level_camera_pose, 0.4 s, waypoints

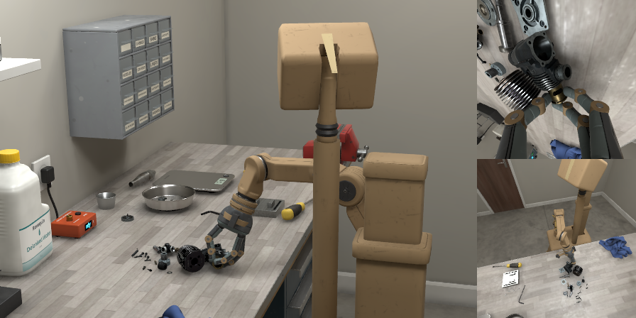R -55 698 1666, -42 89 -16, 89 37 -26, 6, tips 0 -13 122, 10 15 123, -10 -1 121. Camera 728, 0 27 96, 100 1 0
R486674667458589484589537474006t500500500i500500500m500500500

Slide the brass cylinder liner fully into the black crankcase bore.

R486675667456590494588541479000t500514493i500480491m500498499
